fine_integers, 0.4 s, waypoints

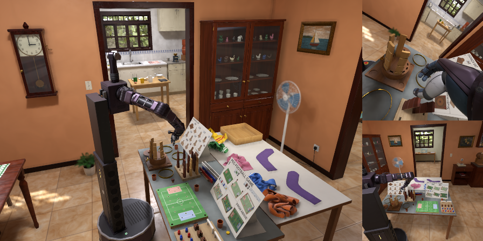R 359 -289 243, -17 6 -98, 39 92 -1, 27, tips 13 19 104, 20 59 105, 5 59 106, -9 34 56, -18 33 50. Base. Camera -534 -1723 1127, 52 77 -38, 82 -57 -2
35917,-28884,24250,-5935,-29044,-347,2697,1278,1945,10448,1992,5916,10518,518,5887,10556,-856,3356,5579,-1814,3321,5031,0,0,0

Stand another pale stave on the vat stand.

38196,-37718,23031,-15444,-26427,-569,2708,1285,1899,10432,1920,5914,10533,520,5944,10498,-858,3356,5585,-1783,3276,5085,2,11,2
